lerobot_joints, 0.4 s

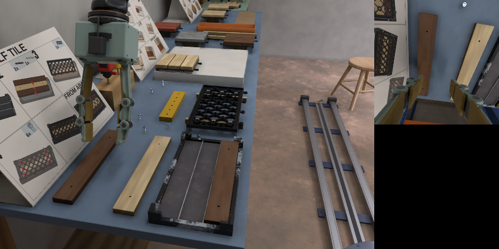R joints -2 57 90 41 41 59, 886 181 61, -2 42 -90, -100 -1 2, 70. Torso joints 228. Camera 563 777 452, 18 -85 -50, -98 -21 -1
{"j1.pos": -2.5, "j2.pos": 57.0, "j3.pos": 89.9, "j4.pos": 40.5, "j5.pos": 40.9, "j6.pos": 59.2, "grip.pos": 40, "t1.pos": 227.9}

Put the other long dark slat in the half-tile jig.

{"j1.pos": -2.2, "j2.pos": 59.1, "j3.pos": 84.2, "j4.pos": 39.8, "j5.pos": 43.0, "j6.pos": 60.9, "grip.pos": 40, "t1.pos": 227.9}
